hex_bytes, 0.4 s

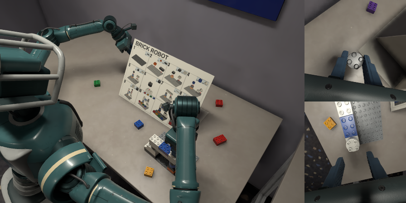R 82 671 394, 0 100 0, 69 0 73, 46. L -100 728 983, 52 85 -4, -6 -1 -100, 30. Base. Camera 856, -1 74 67, 100 2 0

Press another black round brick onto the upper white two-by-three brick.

8008008008008008009436D3AC64937B87F687AD02800800800
